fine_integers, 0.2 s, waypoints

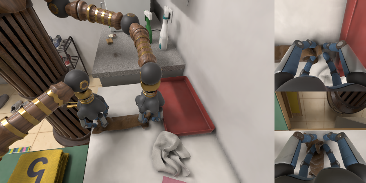R 505 -206 840, 0 0 -100, 34 94 0, 37, tips 0 -29 179, 27 0 178, 0 28 179, -30 1 178. L 746 -96 839, 0 -1 -100, 35 94 -1, 38, tips 0 27 179, 32 0 179, 1 -30 178, -27 0 179. Base. Camera 834 -444 1419, -26 62 -74, 94 33 -5
50533,-20559,84021,-5489,-30890,-30,3682,0,-2891,17887,2734,34,17824,31,2750,17869,-2987,59,17797,74592,-9598,83898,5612,30858,-101,3798,0,2738,17878,3224,-25,17939,81,-3019,17832,-2697,-14,17860,0,0,0

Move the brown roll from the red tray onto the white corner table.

50304,-20625,83837,-5499,-30860,-26,4540,0,-3391,17887,3334,34,17924,31,3350,17869,-4387,59,17997,74769,-9569,83900,5608,30849,-90,5183,0,3338,17878,3424,-25,17839,81,-4119,17932,-3397,-14,17860,1,-3,-5
